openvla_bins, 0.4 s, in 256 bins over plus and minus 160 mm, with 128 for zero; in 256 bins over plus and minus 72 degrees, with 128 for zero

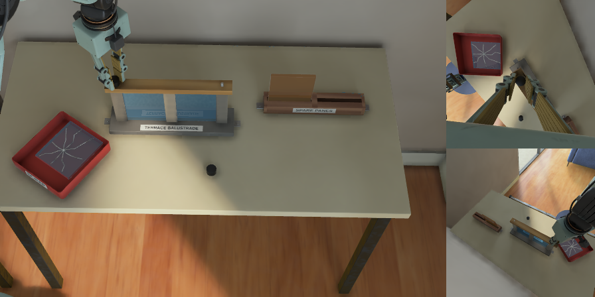R -307 -199 1748, -1 52 85, 66 -64 40, 28. Camera 1614, 1 -52 -85

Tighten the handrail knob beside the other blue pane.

128 128 128 127 161 182 34
